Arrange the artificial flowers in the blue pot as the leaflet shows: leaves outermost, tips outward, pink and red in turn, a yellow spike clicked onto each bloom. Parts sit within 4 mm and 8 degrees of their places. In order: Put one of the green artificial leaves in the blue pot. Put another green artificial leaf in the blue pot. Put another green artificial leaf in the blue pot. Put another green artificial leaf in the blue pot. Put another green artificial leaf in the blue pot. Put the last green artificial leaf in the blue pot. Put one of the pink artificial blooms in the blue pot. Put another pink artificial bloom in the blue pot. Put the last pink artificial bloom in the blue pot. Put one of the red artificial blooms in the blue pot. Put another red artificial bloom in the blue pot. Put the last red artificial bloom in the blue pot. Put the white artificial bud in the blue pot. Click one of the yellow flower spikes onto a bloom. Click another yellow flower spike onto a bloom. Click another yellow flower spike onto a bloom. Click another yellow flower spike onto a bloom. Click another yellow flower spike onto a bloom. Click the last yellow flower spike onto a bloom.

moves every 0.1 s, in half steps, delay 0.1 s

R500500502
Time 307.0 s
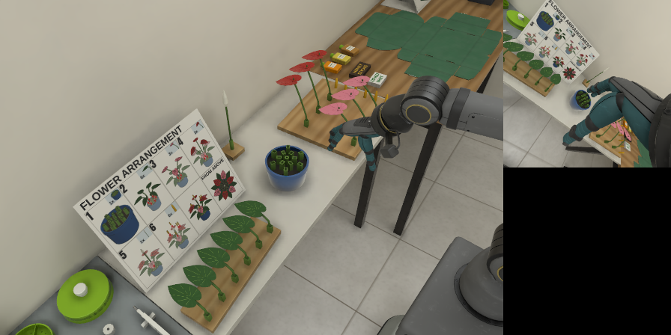C547 R538655400500600500425500567081t513490603i518589604m503590605e625613342

R500494502
R500480502e500482500
R500462502e500464500
R500448502e500450500
R500448502e500448500
R500456502e500450500
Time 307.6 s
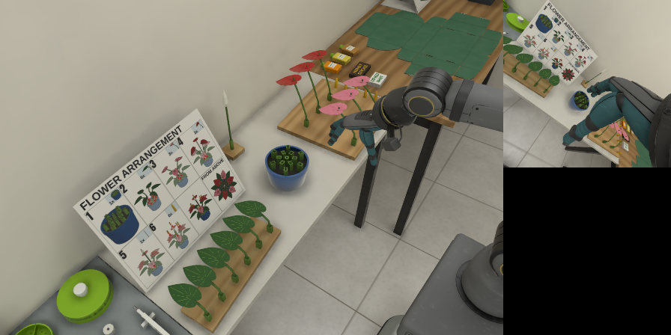C547 R538649400500600500425500567081t513490603i518589604m503590605e625606342

R500474502
hold
hold
hold
B502500500
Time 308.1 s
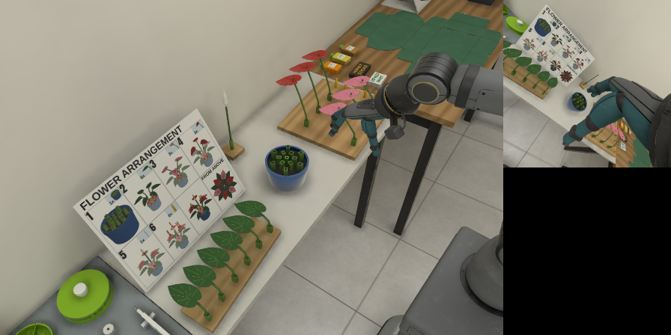C547 R538645400500600500425500567081t513490603i518589604m503590605e626602342

B511500502
B524500504
B537499505
B547499506
B556499508
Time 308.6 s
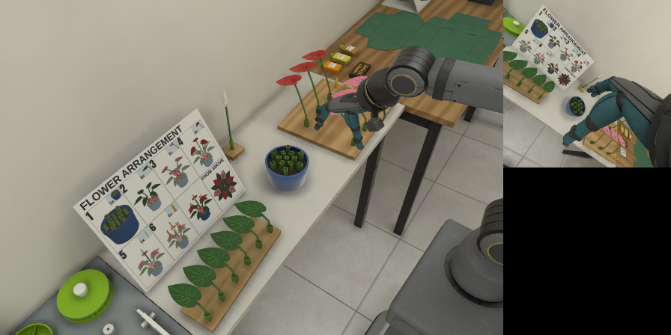C547 R529644406500600500425500566081t513490603i518589604m503590605e619602348

B562500509
B565500509
B565499509
B562499509
B556499508
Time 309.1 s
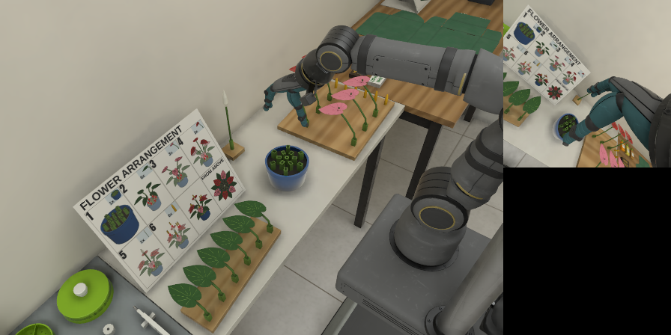C547 R503644425500600500423500563081t513490603i518589604m503590605e595602370

B547500507
B537500506
B524500504
B511499501
hold
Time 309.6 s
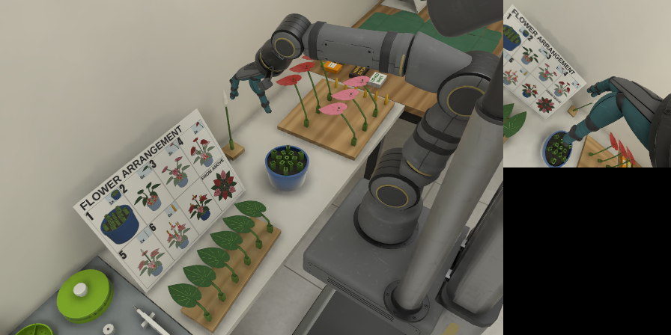C547 R485645437500600500421500562081t513490603i518589604m503590605e577602385

hold
hold
hold
hold
hold
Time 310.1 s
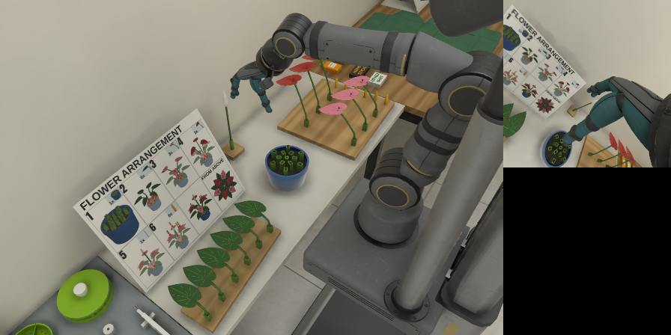C547 R486644436500600500421500562081t513490603i518589604m503590605e577602385

R495490505502498498500t500505501i500495501m500495500
R489484507505494495500t500510501i500490501m500489500
R483494492507484489500t500511501i500488501m500488500
R480516469512474481500t500512500i500489500m500488500
R477540441520464472500t500511500i500489500m500488500
R474558420524454467500t500511500i500489500m500488500
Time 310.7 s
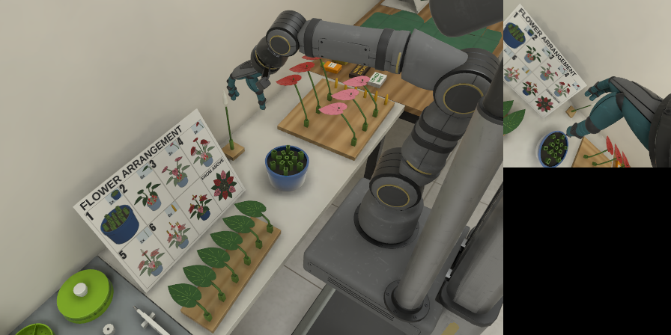C547 R484644434507600506415503553059t513503605i518574606m503575605e574601386

R472572408529446461500t500512500i500489500m500488500
R469578399529442459500t500511500i500488500m500488500
R467580397530440457500t500510500i500489500m500489500
R467580397530438457500t500509500i500494500m500495500
R466580401528438457500t500503500i500496500m500496500
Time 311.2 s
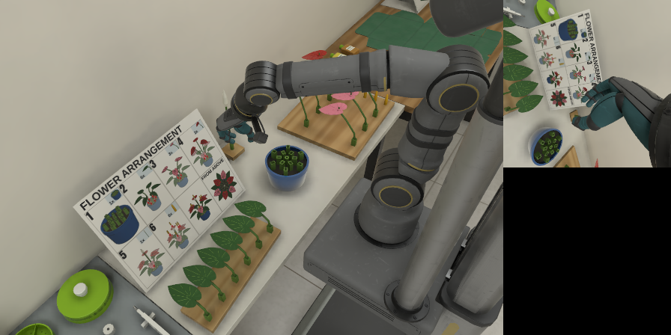C547 R478660414527590535404522519025t513519605i518557606m503557605e566600388

R466580401527438459500t500501500m500499500
R464578403527436459500t500505498i500495498m500497499
R464576403527436459500t500502500i500500499m500499500
R462574404525434459500i500501500
R462574406525434461500
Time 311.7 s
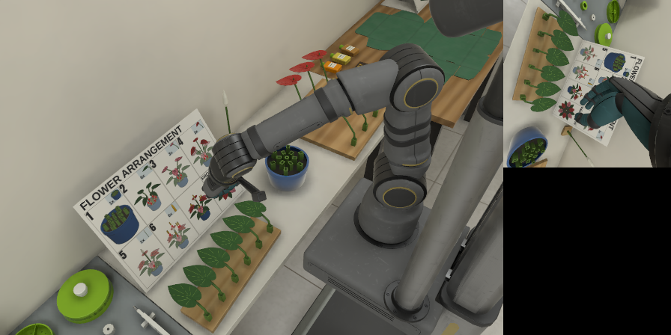C547 R471675396530571563414548486016t513525604i518552604m504554605e551601391

R462574406525434461500
R462574406525434463500
R459574408525434463500
R459574408523432463500
R459574410523432465500
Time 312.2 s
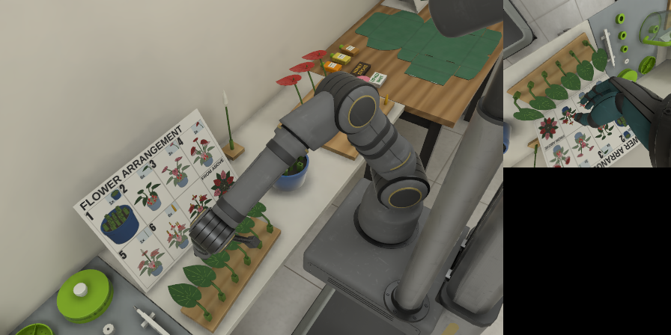C547 R462690376511550586446575463018t513524605i518555605m503554605e526611388

R459572410522432467500
R459570414524432469500
R460566418522434471500
R465558431519442474500
R471546444517452480500
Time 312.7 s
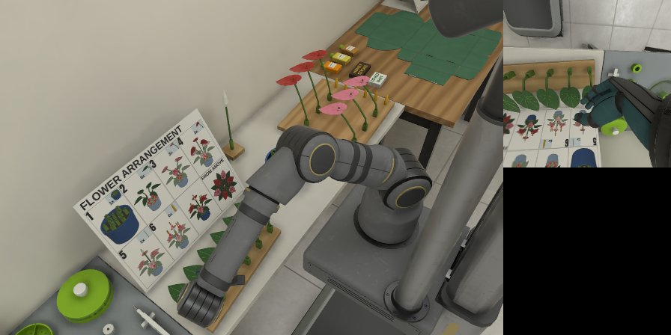C547 R451706354473535590492592462018t513524605i518555605m503554605e509633373

R480528465510468487500
R490514485
hold
hold
hold
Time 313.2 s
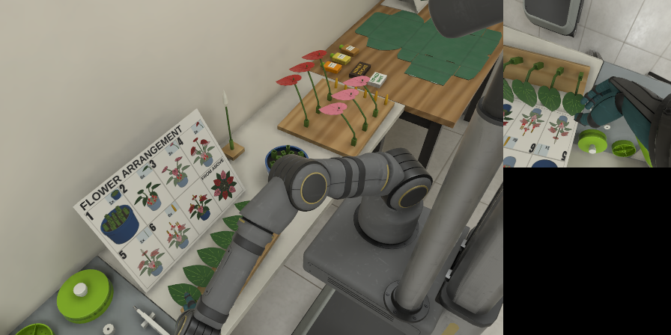C547 R447712348460532586505594467018t513524605i518555605m503554605e508638369

hold
hold
R501496504
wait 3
R491510491504488497500
R482526480509478491500
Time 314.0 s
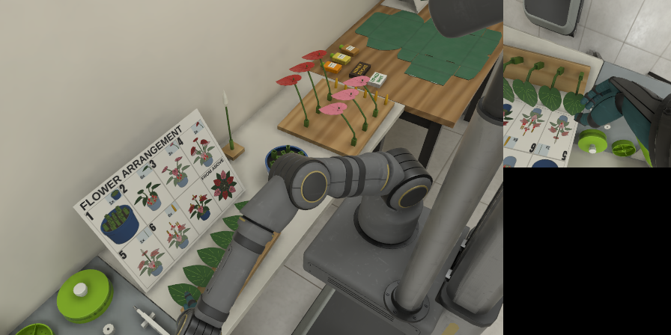C547 R447711348460532586505594467018t513524605i518555605m503554605e508637370

R475544477512466485500
R473554488514464486500
R480548518509472489500
R490536545505484495500
R497520558
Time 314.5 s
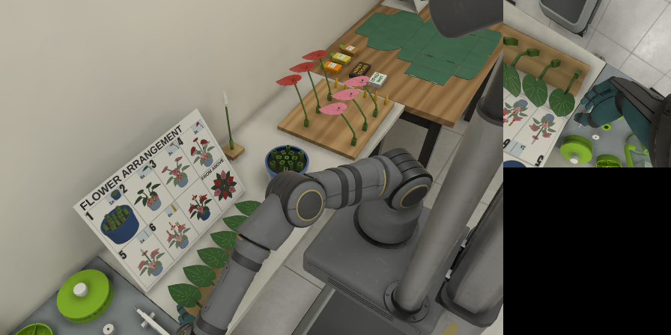C547 R442720346445529578520596478018t513524605i518555605m503554605e506645367

R503512557
R503506537
hold
hold
hold
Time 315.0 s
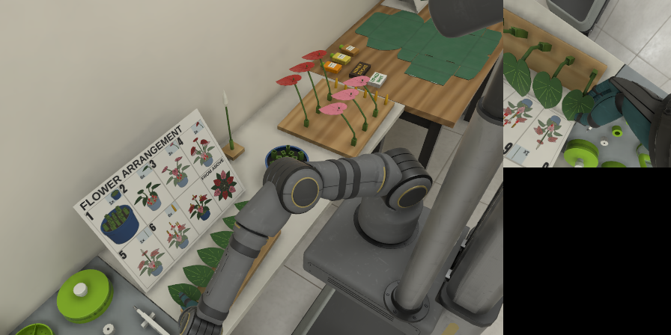C547 R442723355444530577520595478018t513524605i518555605m503554605e505642371

Rt501507500i500494500m500495500
Rt501511499i500489499m500489498
hold
hold
hold
Rt500503500i500497499
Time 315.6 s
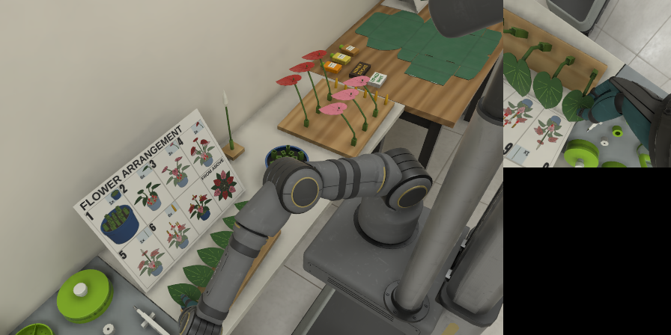C547 R442723355444530577520595478000t514533604i518545605m503544604e505642371

Rt500505499i499495499m500498500
Rt499506499i499494498
Rt499507498i499494498m501497500
Rt499508497i500494497m501497499
Rt500509497m501497498
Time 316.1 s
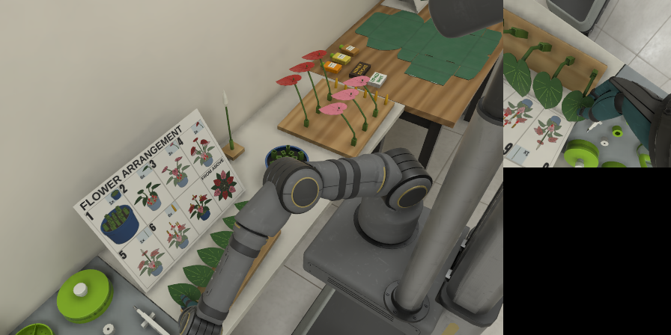C547 R442723354444530577520595478000t513534605i517544605m504544605e505642371

hold
hold
R500480502
R500460502
R502442502
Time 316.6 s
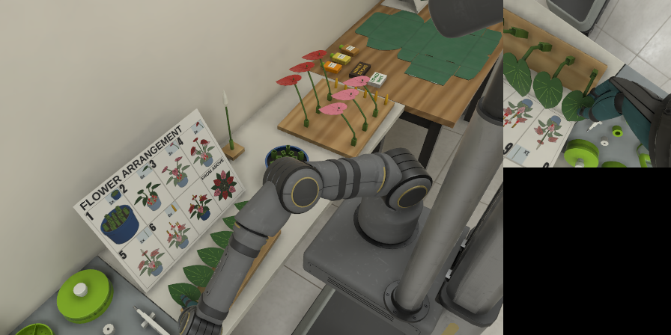C547 R442722355444530577520595478000t513534605i518544604m505544604e505642371

R502432502
R501424504500502500500
R503418510500506500500
R511424528500522500500
R520432549500540500500
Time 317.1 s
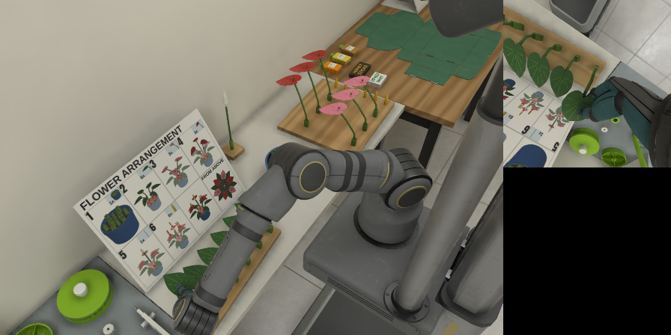C547 R442706355445530578520595478000t513534605i518544604m505544604e509632375

R529444570500562502500
R537450585500574502500
R545456590500582500500
R549460593500586500500e497490540
R553464591500588500500e498490544
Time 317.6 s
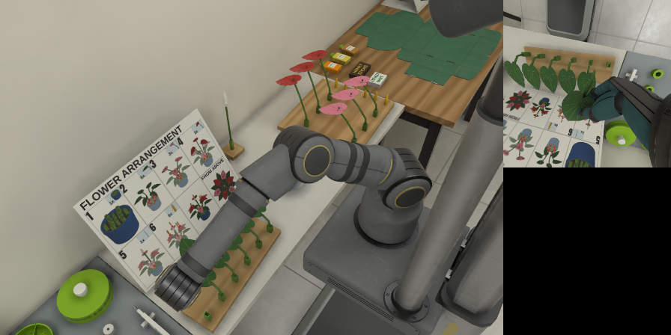C547 R450696369481530594508595471000t513534605i518544604m505544604e510629379

R555468590500588500500e502488549
R557474586500586500500
R560478582500586498500
R560482580500586498500
R563484577500586498500
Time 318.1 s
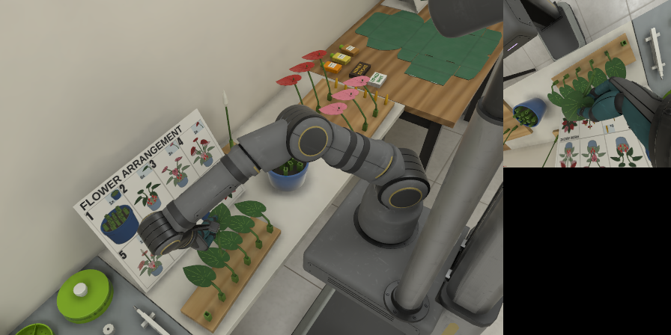C547 R465689389546530583488595472000t513534605i518544604m505544604e512624391

R563488573500586500500
R564490569500586500500
R564492567500586498500
R563492563498586498500
R561494560498586498500
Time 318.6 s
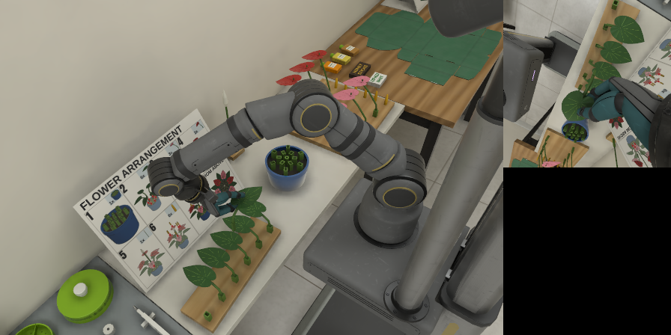C547 R479687402584530545475595484000t513534605i518544604m505544604e516620400

R559496556498586500500
R556498554500586498500
R556500552500586498500
R552502549498584498500
R550504547498584500500
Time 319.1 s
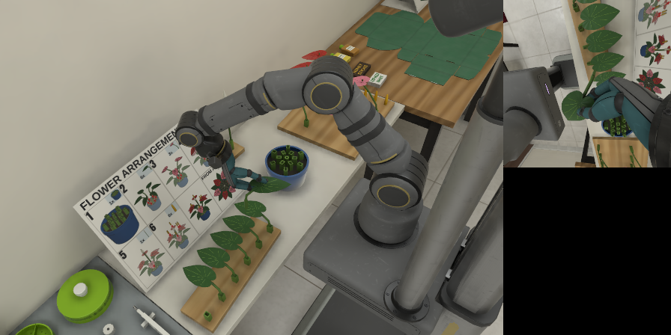C547 R493686412593529479471596503000t513534605i518544604m505544604e527614410

R547506544498584498500
R545508544500586498500
R541510544500586498500
R537512545500584498500
R535516545498584498500
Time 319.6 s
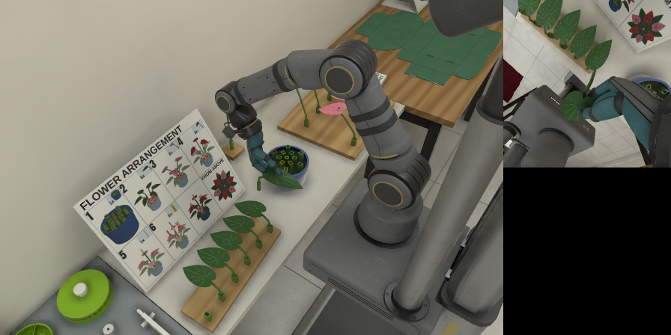C547 R501688420562527427479596519000t513534605i518544604m505544604e537610414

R532520547498584498500
R528522546500586500500
R526526548500584500500
R524528549500584500500
R522530551500582498500
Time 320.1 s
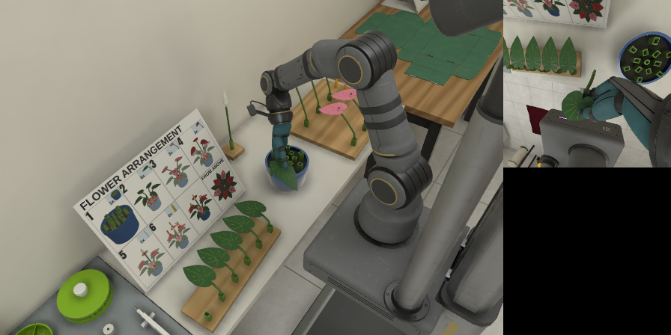C547 R506693429507526404495596526000t513534605i518544604m505544604e544608417

R518528549500576498500
R514526544500568498500
R511522540500552500500
R508518531502536500500
R503512521502520500500
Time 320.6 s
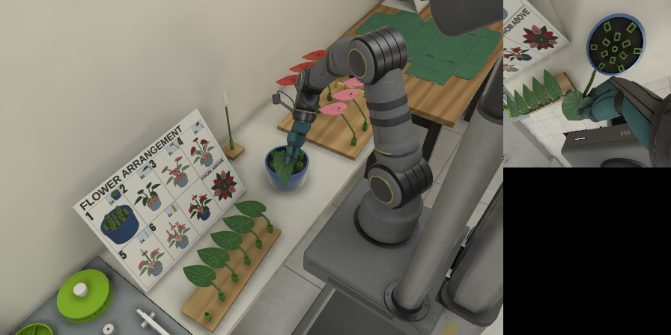C547 R507698438462526411508597525000t513534605i518544604m505544604e548608418

hold
R499502504
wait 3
R500500500
R500500498
hold
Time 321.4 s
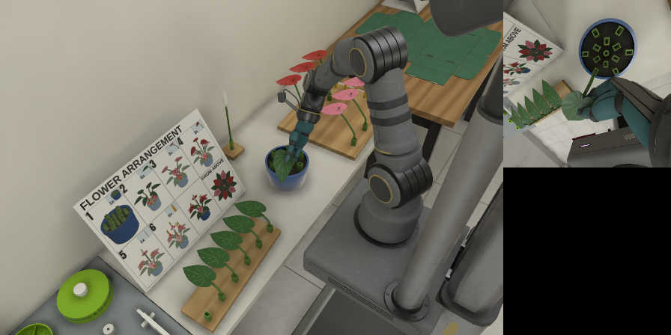C547 R508700441454527415510596525000t513534605i518544604m505544604e548608419

hold
hold
R500508500494500497500
R500514500491500495500
R500518500
R500514502
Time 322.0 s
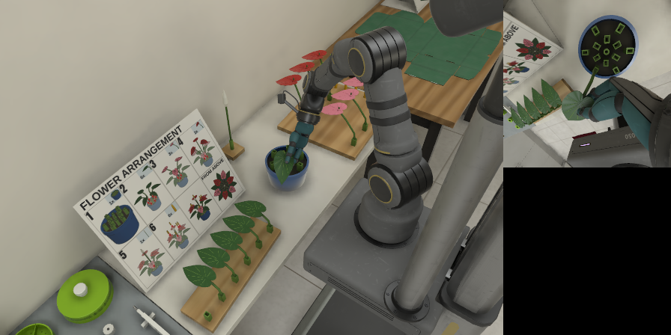C547 R508701440455525414512597522000t513534605i518544604m505544604e547609421

R500510502498500498500
R500508502
R500510500
R500510500
R500510500
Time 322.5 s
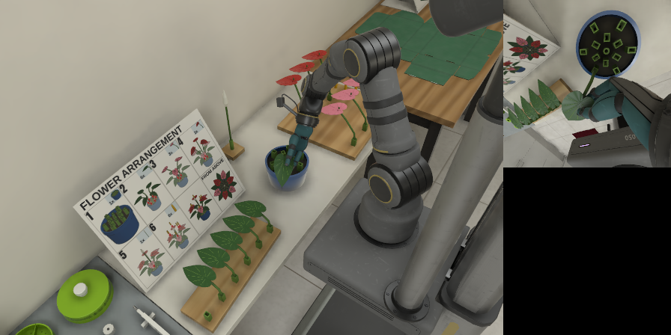C547 R508703441455524414513597520000t513534605i518544604m505544604e546610423

R500508500
R500506500
hold
hold
hold
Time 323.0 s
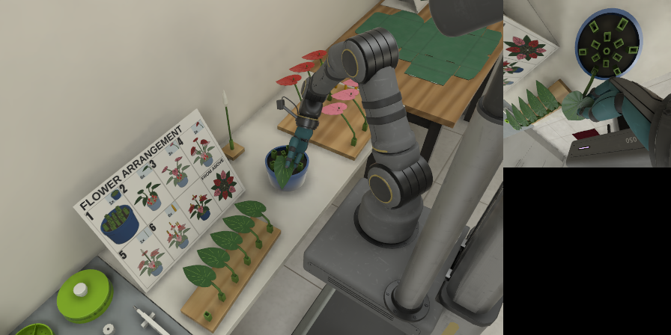C547 R508705440455524414513597520000t513534605i518544604m505544604e545611423

R500512502
R500524502
R500532502
R500530502498500502500
R500520500
hold
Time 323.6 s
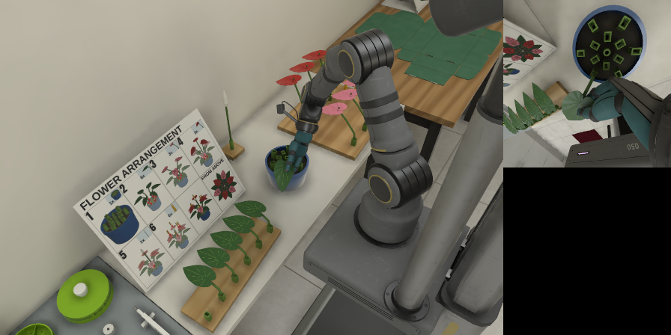C547 R508710441455524414513597520000t513534605i518544604m505544604e544613426

hold
hold
Rt499501499i499500500m499500500
R504498502t500501500i499500500
R521496509t500499500i500501500m500501500
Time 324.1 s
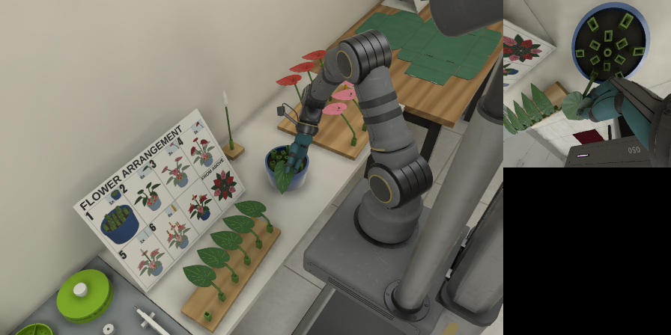C547 R508711440455523414513597519000t513533605i517544605m504544604e544614427

R540490517
R557484524t500499500i501502500m501502500
R565476527t500498500i501503500m501503500
R561468526t500494500i500506500m500506500
R550462521500498498500t500492500i500507501m500507501
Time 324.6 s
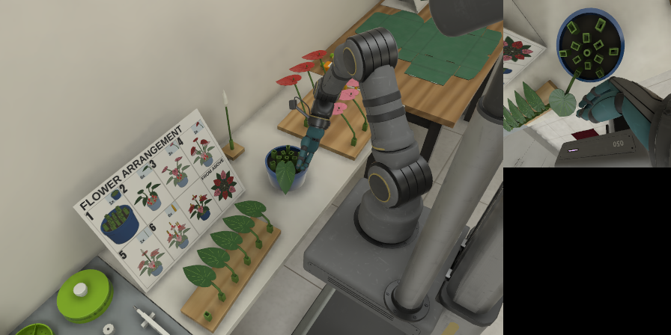C547 R519707445455523414513597520005t513530605i518548604m505548604e548612427

R529460508500488498500i500506501m499506501
R513462494502478498500
R497470475502462498500i500502500m499502500
R487478458504448499500
R479486445504434501500
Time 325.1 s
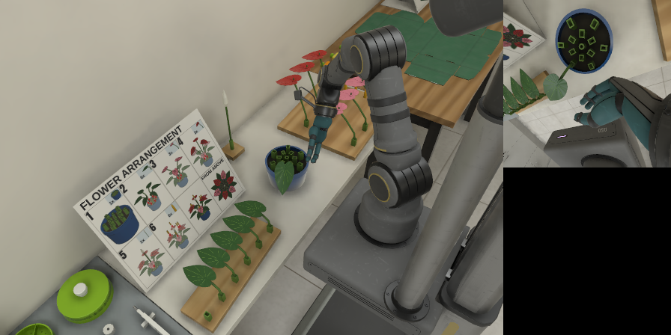C547 R522700442472525407510597524018t513524605i518554605m504554605e549609423

R476492434504424502500
R473496430502418502500
R471498428501416504500
R469500429501414506500
R469502431501416508500
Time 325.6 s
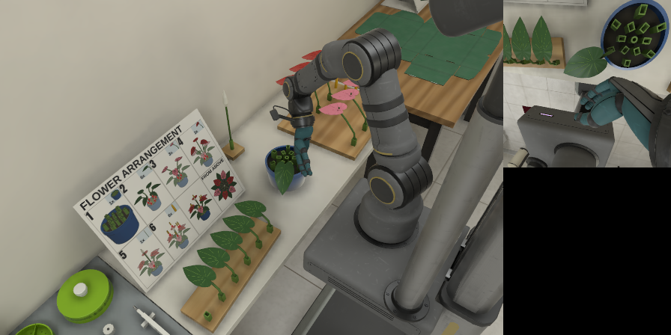C547 R519699429522527406494596527018t513524605i518554605m504554605e545608418

R468504433499416510500
R466504433497416510500
R464504433496416512500
R462506435496416512500
R460506436494416513500
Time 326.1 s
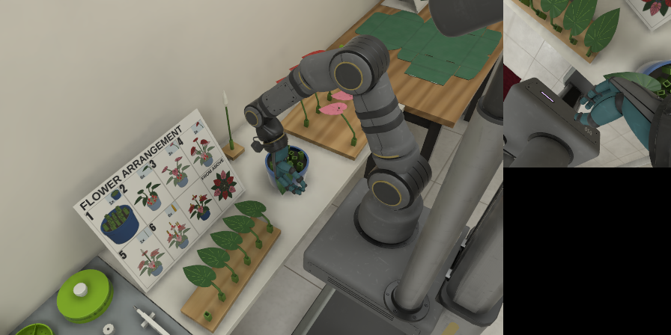C547 R513700414575531442471595513018t513524605i518554605m504554605e537609412

R460508438494416513500
R458508438494416513500
R456510438494416513500
R452510437494418513500
R452510437494418513500
